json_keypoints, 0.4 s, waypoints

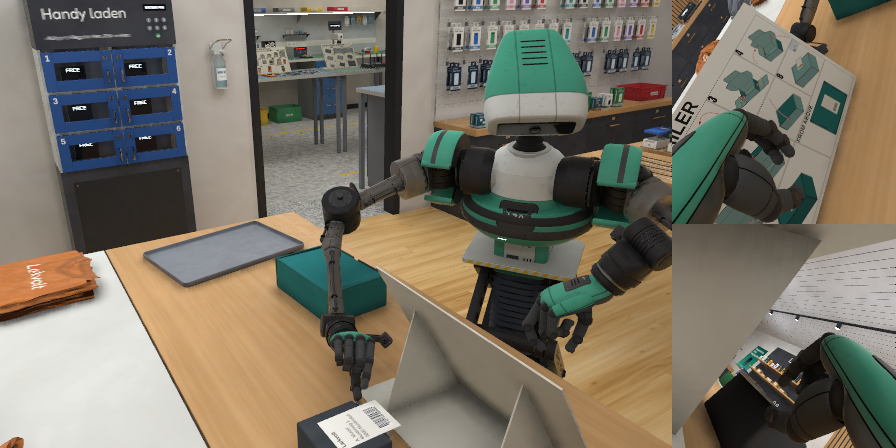R 705 -128 85, 81 42 -41, 21 45 87, 13, tips 15 27 125, 15 66 125, 6 44 74, -10 40 66, -22 39 59. L 572 166 187, 1 -2 -100, -25 97 -2, 30, tips 15 -24 124, 24 -69 125, 6 -69 125, -10 -40 66, -21 -39 59. Base. Camera 1446 245 706, -82 -46 -35, -48 88 -2
{"right": {"points": [608.3, -178.2, 134.6, 701.9, -135.3, 70.7, 708.7, -120.4, 99.2], "thumb": [15.5, 27.1, 124.6], "index": [14.9, 66.4, 125.4], "middle": [6.1, 43.6, 74.2], "ring": [-9.8, 40.2, 66.0], "little": [-21.6, 39.4, 59.3]}, "left": {"points": [571.2, 168.1, 306.8, 566.3, 189.9, 186.3, 578.5, 141.5, 187.4], "thumb": [15.2, -24.3, 124.4], "index": [23.9, -69.1, 125.2], "middle": [6.1, -69.4, 124.9], "ring": [-9.8, -40.2, 65.8], "little": [-21.4, -39.1, 59.4]}, "base": [0.0, 0.0, 0.000]}

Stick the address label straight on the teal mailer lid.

{"right": {"points": [613.9, -171.3, 131.6, 707.5, -128.4, 67.8, 714.3, -113.6, 96.2], "thumb": [15.4, 27.3, 124.5], "index": [14.6, 66.3, 125.4], "middle": [6.4, 43.5, 73.8], "little": [-21.4, 39.4, 59.4]}, "left": {"points": [570.9, 167.9, 307.0, 566.0, 189.7, 186.5, 578.3, 141.3, 187.6], "thumb": [15.3, -24.1, 123.8], "index": [23.9, -69.3, 125.3], "middle": [6.1, -69.6, 124.9], "little": [-21.0, -38.4, 59.4]}, "base": [0.1, 0.1, 0.000]}
